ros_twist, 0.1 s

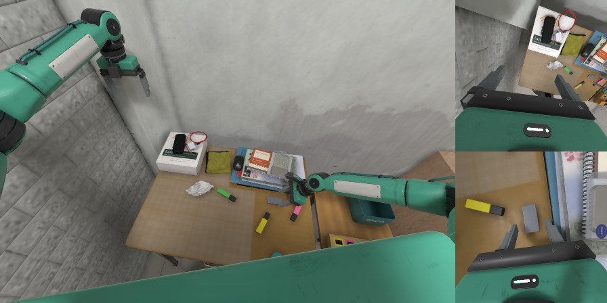R 477 -318 46, 16 48 -86, 95 -32 0, 59. L 773 246 474, 1 1 -100, -20 -98 -1, 110. Base. Head -8 50. Camera 132 -12 859, 63 -9 -77, -15 -99 0

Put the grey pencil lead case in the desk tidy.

right_twist: {linear: {x: 0.008, y: 0.018, z: -0.066}, angular: {x: 0.00, y: 0.00, z: 0.00}}
right_gripper: {position: 0.059}
left_twist: {linear: {x: 0.000, y: 0.000, z: 0.000}, angular: {x: 0.00, y: 0.00, z: 0.00}}
left_gripper: {position: 0.110}
cmd_vel: {linear: {x: 0.000, y: 0.000}, angular: {z: 0.00}}
head: {pan: 0.00, tilt: 0.00}
